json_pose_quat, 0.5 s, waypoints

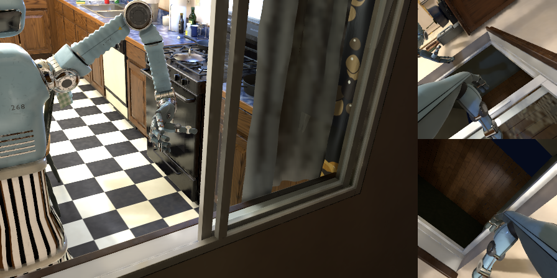R 425 -79 1277, 0 0 -100, 100 0 0, 108, tips 16 23 126, 25 155 127, 7 155 127, -11 156 122, -28 156 103. L 389 440 1131, 90 42 -9, -42 91 4, 108, tips 16 -23 127, 24 -156 127, 7 -156 127, -12 -156 122, -28 -156 103. Camera 1360 -99 1680, -75 50 -44, 53 85 6
{"right": {"position": [0.425, -0.079, 1.277], "rotation": [0.000, -0.707, -0.707, 0.000], "gripper": 0.108, "thumb": [0.016, 0.023, 0.126], "index": [0.025, 0.155, 0.127], "middle": [0.007, 0.155, 0.127], "ring": [-0.011, 0.156, 0.122], "little": [-0.028, 0.156, 0.103]}, "left": {"position": [0.389, 0.440, 1.131], "rotation": [0.656, -0.147, 0.723, 0.159], "gripper": 0.108, "thumb": [0.016, -0.023, 0.127], "index": [0.024, -0.156, 0.127], "middle": [0.007, -0.156, 0.127], "ring": [-0.012, -0.156, 0.122], "little": [-0.028, -0.156, 0.103]}}

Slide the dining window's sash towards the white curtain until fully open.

{"done": true}
